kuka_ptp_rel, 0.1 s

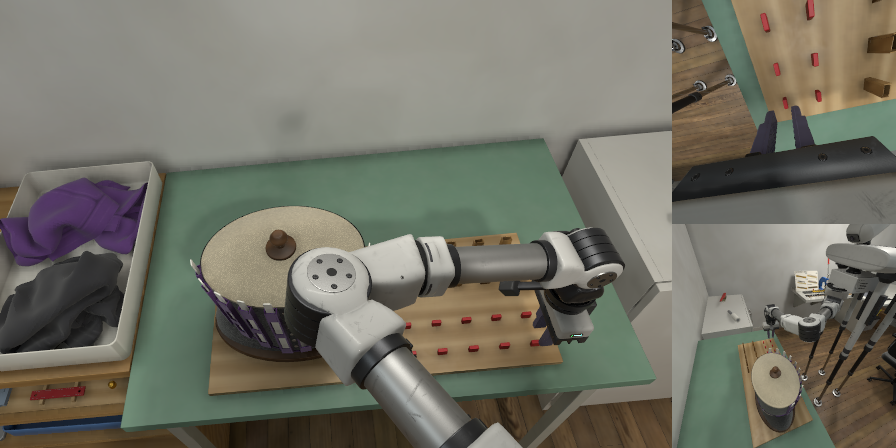R joints -41 92 103 125 96 78 5, 601 -140 72, 0 0 -100, 100 0 0, 22. Torso joints 685. Base. Camera 258 189 868, 61 0 -79, -7 -100 -6

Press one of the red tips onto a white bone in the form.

PTP_REL {A1 0.17, A2 -0.04, A3 0.16, A4 -0.21, A5 -0.04, A6 0.04, A7 0.20}
